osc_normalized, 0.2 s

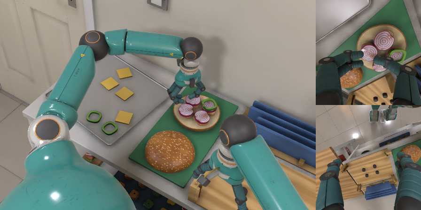R 323 -184 283, 0 0 -100, 0 100 0, 126, tips 0 -75 146, 12 74 147, -12 74 147. L 588 215 96, 2 0 -100, 93 -37 2, 20, tips 0 19 130, 12 -18 131, -12 -18 130. Base. Camera -149 -472 1168, 44 50 -74, 78 -63 4

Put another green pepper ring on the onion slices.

[0.000, 0.000, 0.000, 0.000, 0.000, 0.000, -1.00, 0.000, 0.000, 0.000, 0.000, 0.000, 0.000, 0.000, 0.000, 0.000, -0.211, 0.165, 0.002, 0.001, -0.002, -0.109, 0.69, 0.000, 0.000, 0.000, 0.000, 0.000, 0.000, 0.000, 0.000, 0.000, 0.000, 0.000, 0.000]
